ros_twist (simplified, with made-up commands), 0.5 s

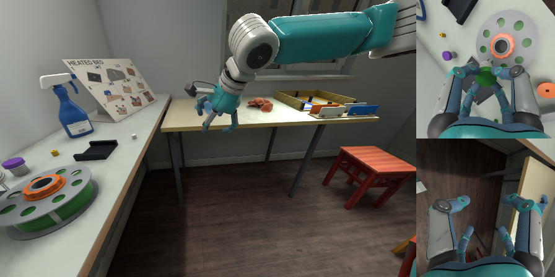R 473 -263 1074, 52 1 -85, 42 -87 25, 74, tips 0 -44 123, 44 0 123, 0 44 122, -44 0 123. L 507 195 1080, 41 -5 -91, -39 -91 -13, 29, tips 0 21 122, 20 0 123, 0 -21 122, -22 0 122. Base. Head -32 30. Camera 155 -48 1237, 73 -46 -50, -53 -85 0

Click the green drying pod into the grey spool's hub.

right_twist: {linear: {x: 0.000, y: 0.001, z: 0.001}, angular: {x: 0.00, y: 0.00, z: 0.00}}
right_gripper: {position: 0.074}
right_thumb: {thumb_x: 0.000, thumb_y: 0.000, thumb_z: 0.000}
right_index: {index_x: 0.000, index_y: 0.000, index_z: 0.000}
right_middle: {middle_x: 0.000, middle_y: 0.000, middle_z: 0.000}
right_ring: {ring_x: 0.000, ring_y: 0.000, ring_z: 0.000}
left_twist: {linear: {x: 0.021, y: -0.077, z: -0.014}, angular: {x: 0.10, y: 0.63, z: -0.02}}
left_gripper: {position: 0.015}
left_thumb: {thumb_x: 0.000, thumb_y: 0.000, thumb_z: 0.000}
left_index: {index_x: 0.000, index_y: 0.000, index_z: 0.000}
left_middle: {middle_x: 0.000, middle_y: 0.000, middle_z: 0.000}
left_ring: {ring_x: 0.000, ring_y: 0.000, ring_z: 0.000}
cmd_vel: {linear: {x: -0.003, y: 0.000}, angular: {z: -0.007}}
head: {pan: 0.00, tilt: 0.00}
